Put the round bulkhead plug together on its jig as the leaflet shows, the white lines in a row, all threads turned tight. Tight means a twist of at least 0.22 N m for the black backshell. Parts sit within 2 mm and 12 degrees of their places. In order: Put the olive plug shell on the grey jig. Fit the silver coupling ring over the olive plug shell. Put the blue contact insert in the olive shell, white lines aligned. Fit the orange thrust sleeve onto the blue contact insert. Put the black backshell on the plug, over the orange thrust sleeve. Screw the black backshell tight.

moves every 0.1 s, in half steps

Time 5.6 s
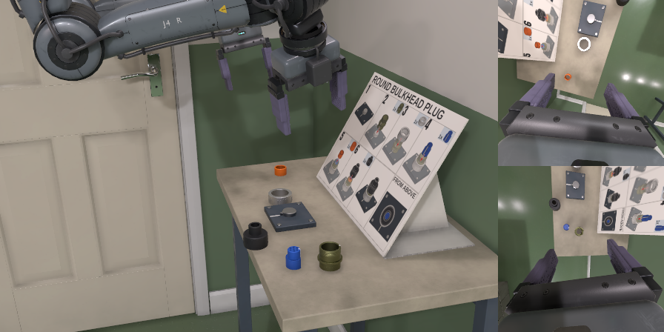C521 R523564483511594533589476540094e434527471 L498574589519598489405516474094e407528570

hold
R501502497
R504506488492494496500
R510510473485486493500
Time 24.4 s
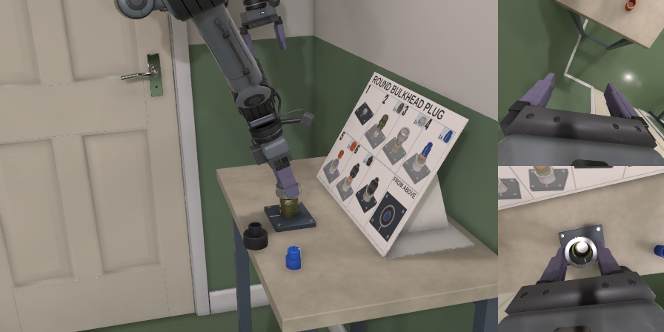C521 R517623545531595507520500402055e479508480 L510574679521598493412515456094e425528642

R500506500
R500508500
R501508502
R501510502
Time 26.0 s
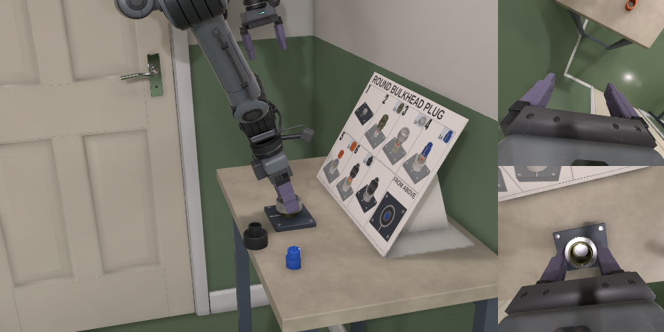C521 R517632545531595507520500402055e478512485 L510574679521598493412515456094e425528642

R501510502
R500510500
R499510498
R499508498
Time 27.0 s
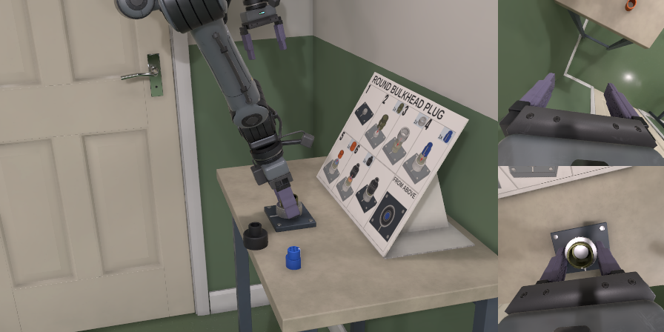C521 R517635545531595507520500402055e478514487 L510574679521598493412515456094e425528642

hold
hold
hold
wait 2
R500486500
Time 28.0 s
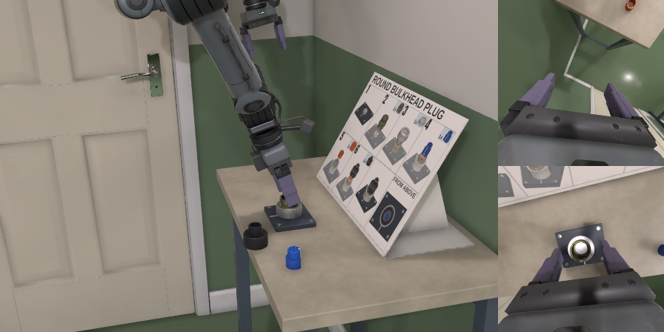C521 R517625544530595505518500402072e478509481 L510574679521598493412515456094e425528642

R498466435501556508500
R497482431501566510500
R499490437502568512500
R498494441502568512500e462508494
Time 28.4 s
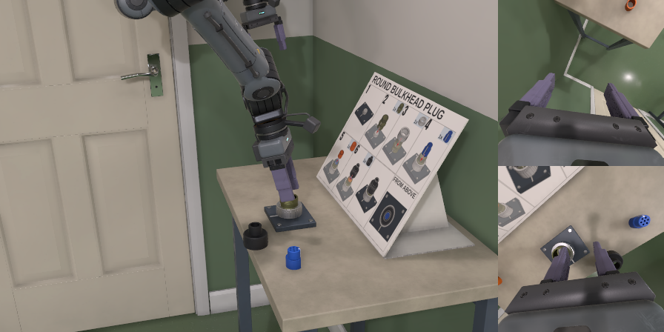C521 R517619530522597494471501404046e473505475 L510574679521598493412515456094e425528642

R497498444504568511500
R495502449505568509500
R497500450507568508500
R497502450507568508500
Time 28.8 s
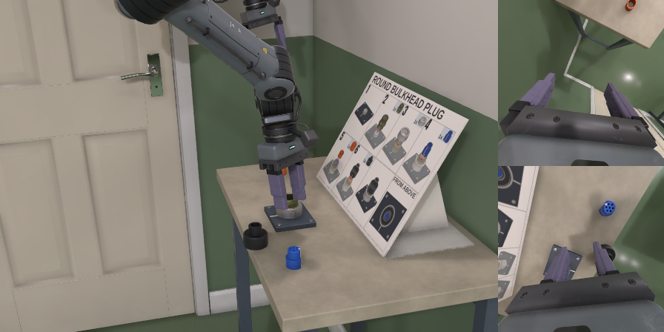C521 R516619518510599490427501432046e465508475 L510574679521598493412515456094e425528643

R499504449509570507500
R500506451510570505500
R499508448510568503500e466512512
R499512443510566503500e469512513
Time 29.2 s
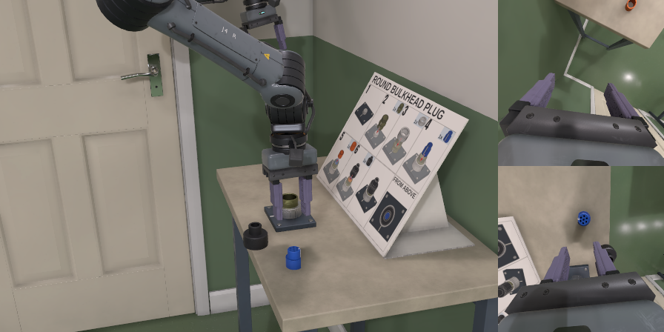C521 R516620507501600494402500479046e457511477 L510574679521598493412516456094e425528643

R499518443509564501500
R500524453508548499500
R501528468506528500500
R503524484502514499500
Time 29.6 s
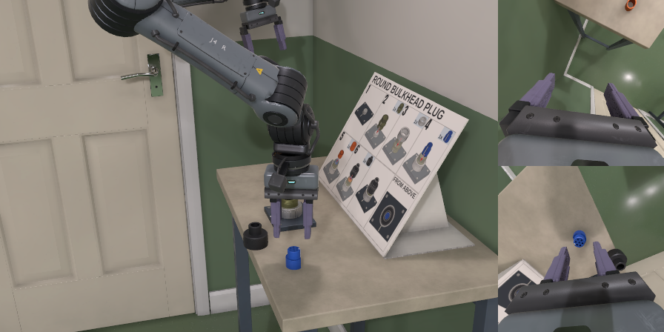C521 R516625496499600501401499516046e455513480 L510574679521598493412515456094e425528642

R502518495
R498512501
R502506499
hold
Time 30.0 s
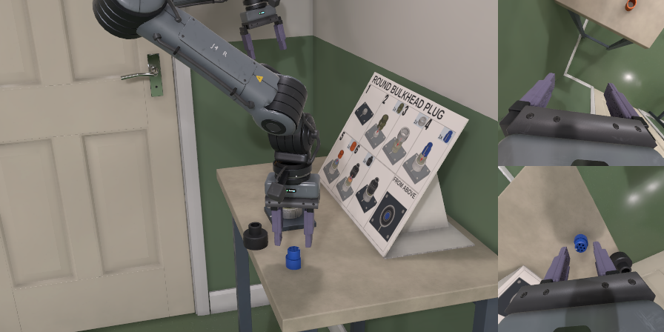C521 R516628496500600500402500519046e455514481 L510574679521598493412515456094e425528643

R501502502
hold
hold
R500506500
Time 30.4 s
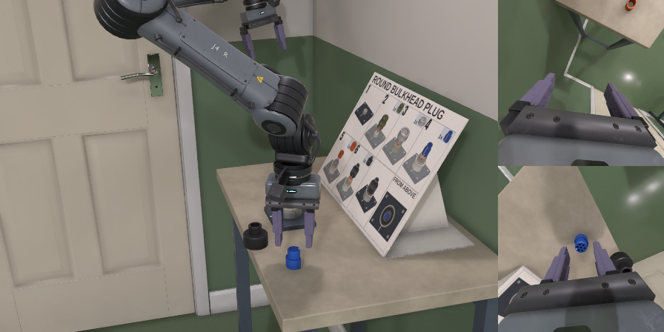C521 R516629496500600500402500518046e456514481 L510574679521598493412515456094e425528643

R500514500
R498516501
R500514500500500500465
R500512500
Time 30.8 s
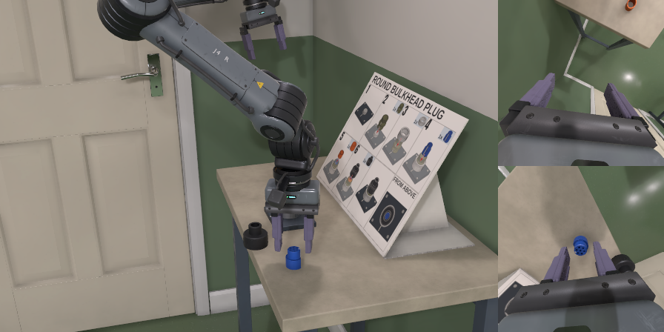C521 R516632496500600500402500518046e457515483 L510574679521598493412515456094e425528643

R500508500
hold
hold
hold
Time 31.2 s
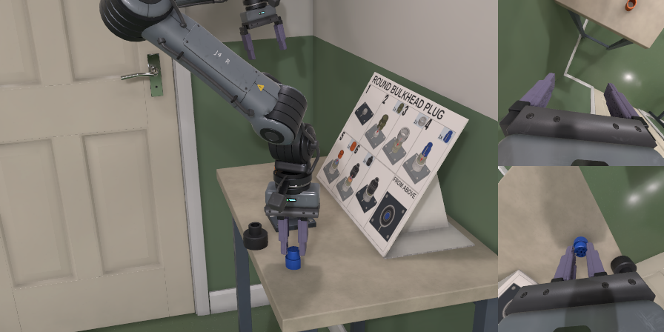C521 R516633496500600500402500518023e457515483 L510574679521598493412515456094e425528643

hold
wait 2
R500488500
R501472502500494500500
R501454510500476500500
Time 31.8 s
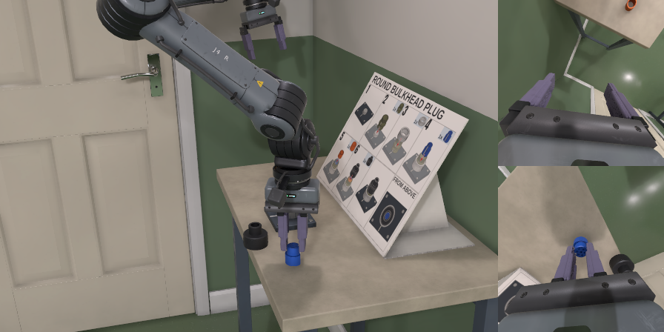C521 R516630496500600500401500516023e456514481 L510574679521598493412515456094e425528643

R501442521500456500500
R501448527500440500500
R501462532501432502500
R502472535501430502500e523480481
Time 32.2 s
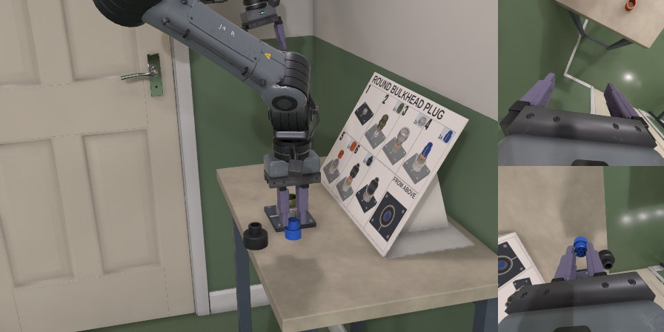C521 R516619502500600500403500474023e458507474 L510574679521598493412515456094e425528643

R501476534500430500500
R499480532500430500500
R501484532500430500500
R501488534503430501500
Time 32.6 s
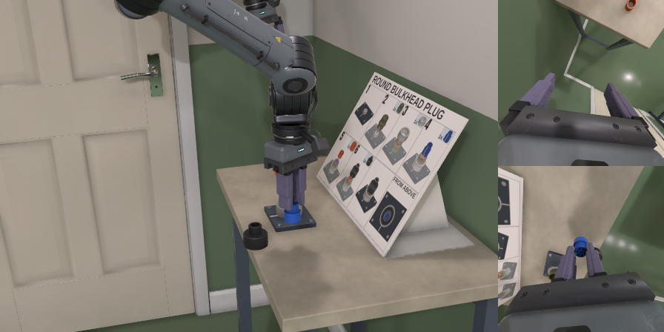C521 R516614509500600499431500427023e465503471 L510574679521598493412515456094e425528642

R501488534503430501500
R502490531500430500500
R501492532500430500500e526496501
R501492532500430500500e523498505
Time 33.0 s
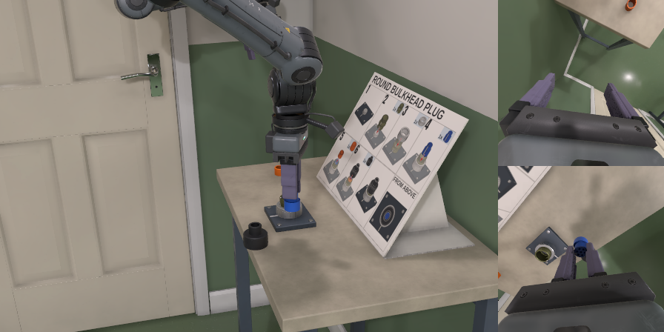C521 R516612516500600500480500402023e472501470 L510574679521598493412516456094e425528643

R501492532500430500500
R502494531500430500500
R501496534500430500500
R499496534500430500500
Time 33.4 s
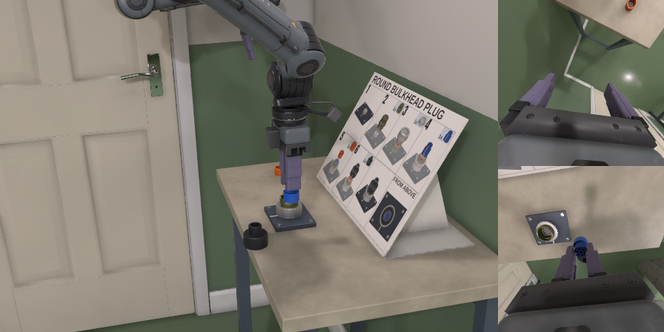C521 R516611524500600499534500406023e478501472 L510574679521598493412516456094e425528643

R501496534500428500500
R502498535500430500500
R503500537501430502500
R501502538501430502500e518510521
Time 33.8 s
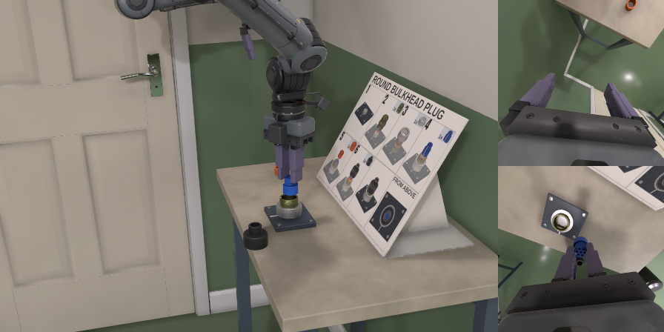C521 R517610531500600499578500437023e484501475 L510574679521598493412516456094e425528643

R501504540502430499500
R498508543500430500500
R503512544500432500500
R501518540500444500500
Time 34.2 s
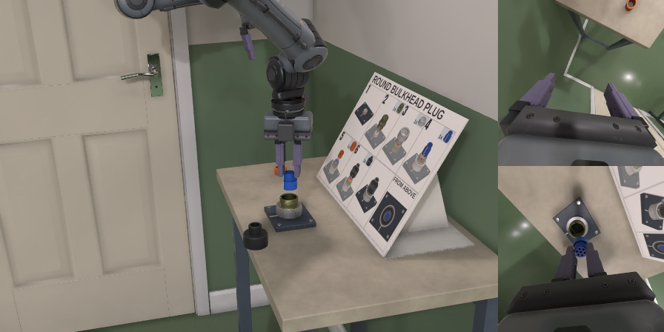C521 R517612541500600500599500486023e489504481 L510574679521598493412516456094e425528642

R500524530500460500500
R499522515500478500500
R499516504
R500510500
